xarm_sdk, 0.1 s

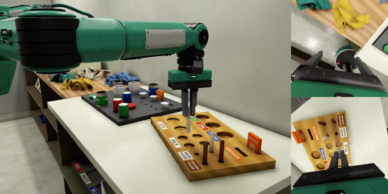R 345 -713 131, 1 0 -100, -77 64 0, 10. L 517 287 241, 0 0 -100, 0 -100 0, 110. Base. Camera -272 -1045 378, 75 60 -28, 62 -79 -2
right.set_servo_cartesian([345.2, -712.6, 131.4, -179.8, 0.4, -129.6])
right.set_gripper_position(77)
left.set_servo_cartesian([516.6, 286.6, 241.4, -180.0, 0.1, 0.0])
left.set_gripper_position(850)
base.move(0.0, 0.0, 0.0)

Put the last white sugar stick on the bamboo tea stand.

right.set_servo_cartesian([321.2, -748.5, 118.0, -179.8, 0.1, -129.7])
right.set_gripper_position(57)
left.set_servo_cartesian([516.6, 286.7, 241.2, -180.0, 0.1, 0.0])
